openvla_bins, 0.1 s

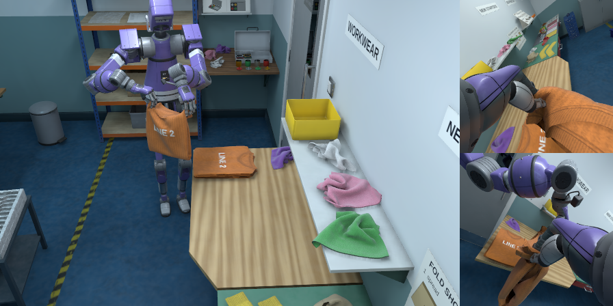R -406 -256 2130, 34 81 48, 93 -21 -29, 1, tips 13 34 125, 22 50 125, 9 51 126, -13 46 121. L -217 -200 2048, 6 89 45, -50 -36 79, 0, tips 23 -35 125, 22 -53 126, 4 -47 125, -13 -47 121. Base. Camera 2141, 1 -83 -56

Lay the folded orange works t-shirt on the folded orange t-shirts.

128 128 128 128 128 128 0 128 128 128 128 128 128 128 128 128 128 128 128 128 128 128 128 128 128 0 128 128 128 128 128 128 128 128 128 128 128 128 126 133 126
